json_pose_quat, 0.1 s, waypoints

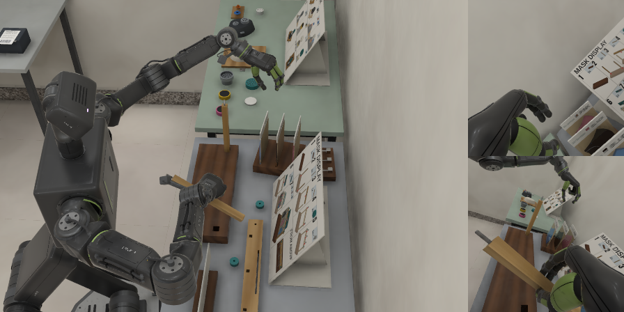R 366 11 219, -8 27 -96, 55 81 18, 16, tips 15 32 124, 24 63 125, 6 64 125, -10 43 56, -22 42 51. L 621 405 309, 29 -17 -94, -82 47 -34, 37, tips 15 -21 125, 24 -73 126, 7 -72 125, -10 -40 66, -22 -39 60. Base. Camera 386 -1118 1508, 4 71 -71, 99 -10 -4
{"right": {"position": [0.366, 0.011, 0.219], "rotation": [0.077, -0.281, -0.949, -0.120], "gripper": 0.016, "thumb": [0.015, 0.032, 0.124], "index": [0.024, 0.063, 0.125], "middle": [0.006, 0.064, 0.125], "ring": [-0.010, 0.043, 0.056], "little": [-0.022, 0.042, 0.051]}, "left": {"position": [0.621, 0.405, 0.309], "rotation": [0.084, -0.494, 0.852, -0.150], "gripper": 0.037, "thumb": [0.015, -0.021, 0.125], "index": [0.024, -0.073, 0.126], "middle": [0.007, -0.072, 0.125], "ring": [-0.010, -0.040, 0.066], "little": [-0.022, -0.039, 0.060]}, "base": [0.000, 0.000, 0.000]}

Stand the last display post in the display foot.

{"right": {"position": [0.368, 0.011, 0.220], "rotation": [0.086, -0.312, -0.934, -0.150], "gripper": 0.002, "thumb": [0.015, 0.040, 0.122], "index": [0.023, 0.060, 0.124], "middle": [0.006, 0.060, 0.124], "little": [-0.021, 0.041, 0.051]}, "left": {"position": [0.621, 0.404, 0.309], "rotation": [0.084, -0.494, 0.852, -0.149], "middle": [0.007, -0.073, 0.125], "ring": [-0.010, -0.041, 0.066], "little": [-0.021, -0.039, 0.060]}}
